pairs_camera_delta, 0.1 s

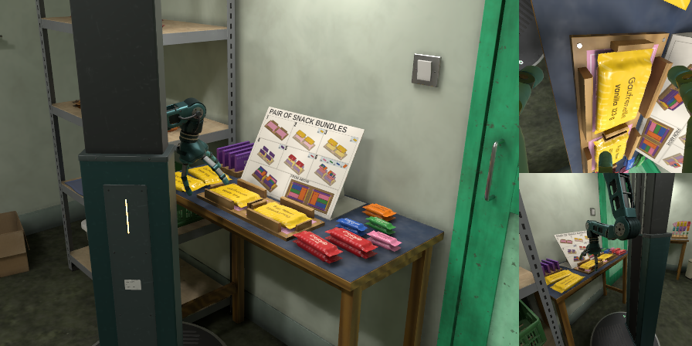R -161 19 1830, 46 78 43, 86 -51 2, 146, tips 0 -82 153, 71 41 153, -70 41 153. Base. Camera 730, 1 -94 -34

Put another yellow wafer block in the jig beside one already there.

position x=-45 y=-9 z=+46 rotation rx=+2.9 ry=+5.8 rz=+11.1 grip=-1 thumb thumb_x=+0 thumb_y=+0 thumb_z=-1 index index_x=-1 index_y=-1 index_z=+0 middle middle_x=+1 middle_y=+0 middle_z=+0 | base forward=+0 left=+0 turn_left=+0.0
